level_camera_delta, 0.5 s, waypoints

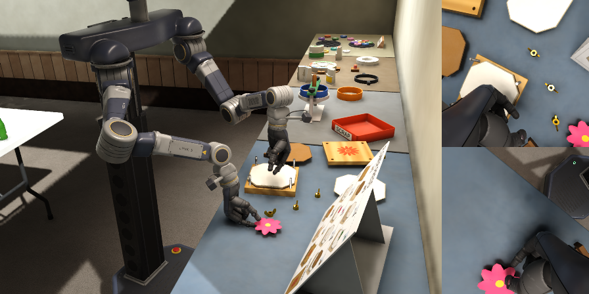R 64 784 1096, 79 54 -29, -50 84 19, 6, tips 15 32 125, 16 62 126, 7 43 74, -10 40 66, -22 39 59. L 139 690 1246, -43 74 -52, -47 -67 -57, 10, tips 15 -29 124, 15 -65 125, 7 -43 74, -10 -40 66, -21 -39 59. Base. Camera 1658, -2 44 90, 100 5 0

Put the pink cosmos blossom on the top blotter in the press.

R511501496500500500499t500502500i500498499m500500500r500500500l500500500 L500500500500500501499t500501500i500500500m500500500r500500500l501500499
